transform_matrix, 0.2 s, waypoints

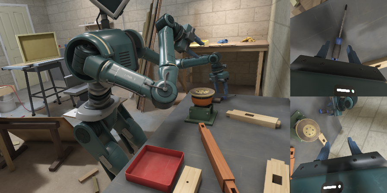R 436 69 1106, 60 54 -59, 28 55 79, 56. L 564 325 815, 21 -2 -98, 67 -73 16, 55. Base. Camera 464 -837 1227, -30 89 -34, 95 28 -10
right matrix: -0.751 0.281 0.597 0.436 0.637 0.547 0.543 0.069 -0.174 0.789 -0.590 1.106; gripper: 0.056
left matrix: 0.715 0.666 0.213 0.564 0.684 -0.729 -0.021 0.325 0.141 0.161 -0.977 0.815; gripper: 0.055
base: 0.000 0.000 0.000

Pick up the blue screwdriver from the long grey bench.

left matrix: 0.713 0.668 0.215 0.564 0.687 -0.727 -0.021 0.325 0.142 0.162 -0.976 0.815
